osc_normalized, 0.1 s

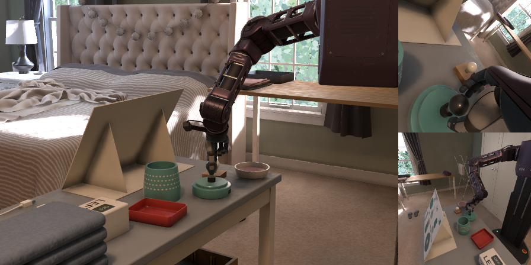R 445 -225 88, 0 0 -100, 31 -95 0, 42, tips 13 12 105, 20 67 106, 5 66 105, -8 33 56, -18 33 50. Base. Camera -31 1165 516, 34 -91 -22, -94 -35 -1

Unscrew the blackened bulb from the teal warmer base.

[-0.001, 0.004, 0.002, -0.003, 0.011, -0.105, -0.03, 0.000, 0.000, 0.000, 0.000, 0.000, 0.000, 0.000, 0.000, 0.000, 0.000, 0.000, 0.000, 0.000, 0.000, 0.000, 0.000, 0.000, 0.000]
